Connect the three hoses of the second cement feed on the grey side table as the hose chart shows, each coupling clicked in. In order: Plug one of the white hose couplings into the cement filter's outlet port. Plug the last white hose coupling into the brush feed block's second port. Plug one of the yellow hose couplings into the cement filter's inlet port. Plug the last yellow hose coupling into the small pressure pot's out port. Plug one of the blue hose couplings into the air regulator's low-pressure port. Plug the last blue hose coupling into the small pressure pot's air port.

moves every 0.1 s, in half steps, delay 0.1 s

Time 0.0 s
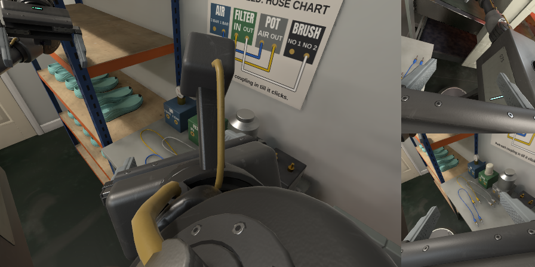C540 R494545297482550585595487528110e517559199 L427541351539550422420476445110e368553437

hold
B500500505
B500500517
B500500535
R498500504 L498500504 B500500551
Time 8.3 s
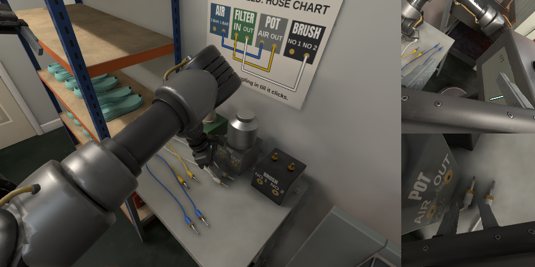C540 R520650375552585491484500401034e503546347 L399541364565550442447476419110e312553422

R506510498e515520493
R506510498e510516495
R506510498
R504510498
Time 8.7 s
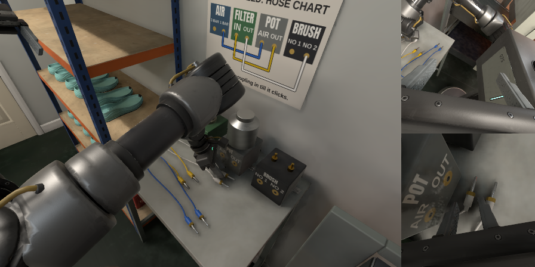C540 R521652375552585491484500401034e506550346 L399541364565550442447476419110e312553422

R504508498
R506508498
R506510498
R506510500
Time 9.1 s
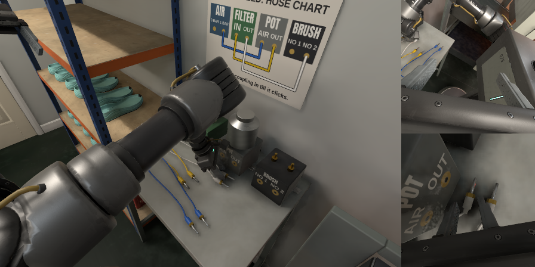C540 R522654375552585491484500401034e506551345 L399541364565550442447476419110e312553422

R506510500
R500500500
hold
hold
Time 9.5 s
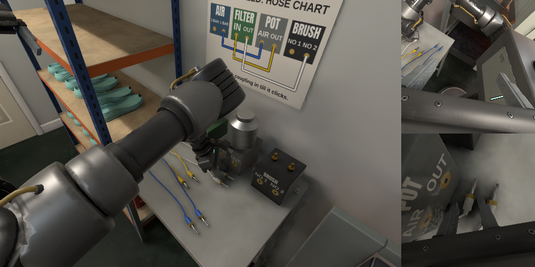C540 R523654375552585491484500401034e507552345 L398541364565550442447476419110e312553422

hold
hold
hold
R500500500500500500465
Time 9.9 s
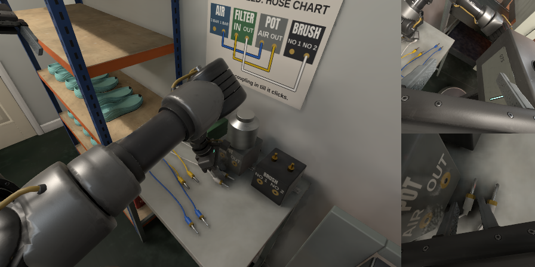C540 R523654375552585491484500401034e507551345 L399541364565550442447476419110e312553422

hold
hold
hold
hold
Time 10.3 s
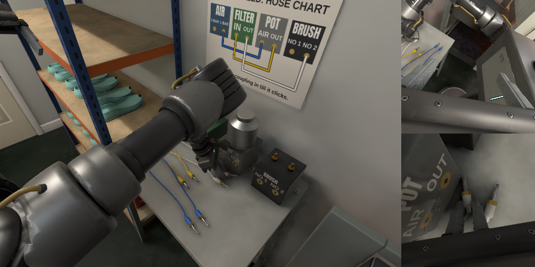C540 R523654375552585491484500401014e507551345 L399541364565550442447476419110e312553422

hold
hold
hold
hold
